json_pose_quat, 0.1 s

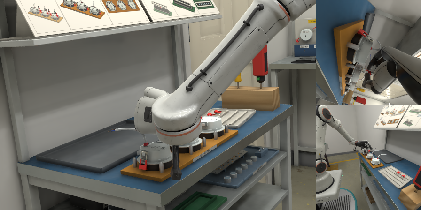R 519 218 86, 26 -92 -29, 96 25 8, 4, tips 25 47 155, 26 81 158, 9 64 89, -15 61 79, -32 60 72. Base. Camera -223 966 372, 72 -66 -22, -69 -72 -9
{"arm": {"position": [0.519, 0.218, 0.086], "rotation": [0.489, 0.508, 0.622, -0.339], "gripper": 0.004, "thumb": [0.025, 0.047, 0.155], "index": [0.026, 0.081, 0.158], "middle": [0.009, 0.064, 0.089], "ring": [-0.015, 0.061, 0.079], "little": [-0.032, 0.060, 0.072]}, "base": [0.000, 0.000, 0.000]}

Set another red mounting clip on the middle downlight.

{"arm": {"position": [0.519, 0.218, 0.083], "gripper": 0.000, "thumb": [0.025, 0.056, 0.151], "index": [0.028, 0.073, 0.153], "ring": [-0.015, 0.062, 0.079], "little": [-0.031, 0.059, 0.073]}}
